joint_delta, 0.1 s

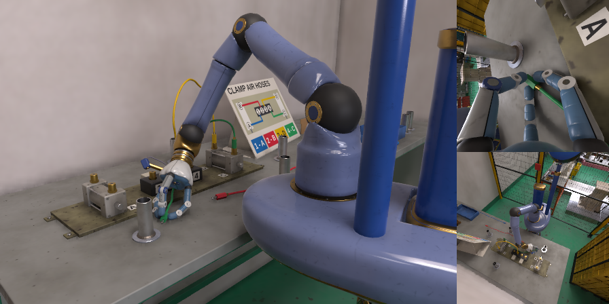R joints 30 56 25 109 32 47 36, 430 120 12, -21 74 -64, 18 -61 -77, 18, tips 0 -20 147, 14 1 145, -17 1 144. Torso joints 591. Base. Camera -154 749 428, 51 -81 -29, -85 -53 -1

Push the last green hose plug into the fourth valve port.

R503476505514505505507485t500510497i491502497m509503498 B500500500
